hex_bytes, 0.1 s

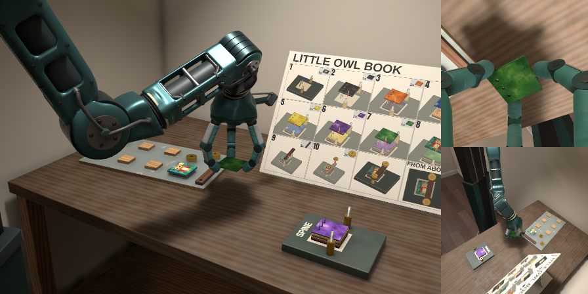R 29 391 854, -1 100 1, 2 1 -100, 54, tips 0 -36 152, 29 17 152, -32 18 152. Base. Camera 1330, 1 39 92, 100 -2 0

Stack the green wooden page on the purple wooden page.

8ED8CE8008077F9822BD680080080080080080080080D800800800800
